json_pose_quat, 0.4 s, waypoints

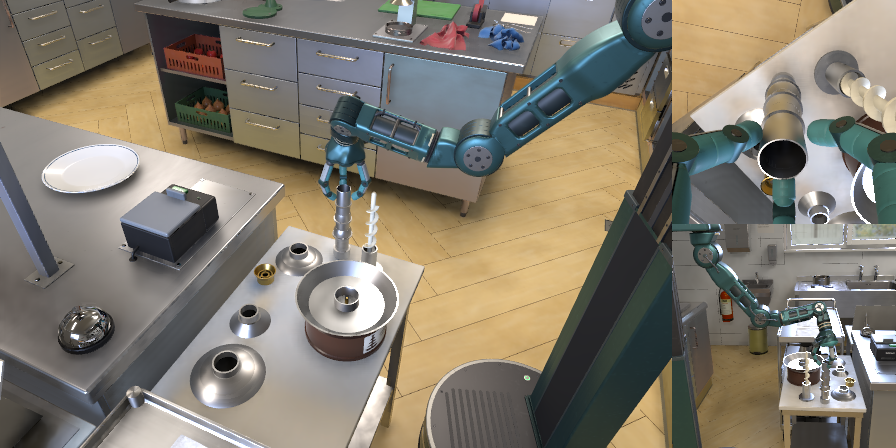R 544 -180 207, 0 0 -100, -12 99 0, 41, tips 0 -27 152, 25 14 152, -26 15 152. Base. Camera 503 794 881, 5 -78 -62, -100 -7 2
{"arm": {"position": [0.544, -0.180, 0.207], "rotation": [0.001, 0.060, -0.998, -0.001], "gripper": 0.041, "thumb": [0.000, -0.027, 0.152], "index": [0.025, 0.014, 0.152], "middle": [-0.026, 0.015, 0.152]}, "base": [0.000, 0.000, 0.000]}

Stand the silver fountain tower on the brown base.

{"arm": {"position": [0.544, -0.180, 0.200], "rotation": [0.004, 0.055, -0.998, 0.002], "gripper": 0.019, "thumb": [0.000, -0.021, 0.152], "index": [0.019, 0.011, 0.151], "middle": [-0.020, 0.011, 0.151]}}
